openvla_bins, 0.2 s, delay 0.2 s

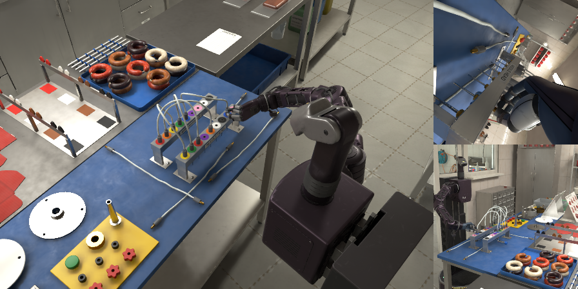R 50 -123 1432, -85 -14 51, -46 67 -58, 7, tips 10 30 104, 20 49 105, 3 50 106, -9 36 47, -18 35 43. Base. Camera 1077, 0 -68 -73

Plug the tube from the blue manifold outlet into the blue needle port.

127 127 127 128 128 128 48 128 124 128 128 132 129 128 133 129 128 128 128 128 128 128 128 128 128
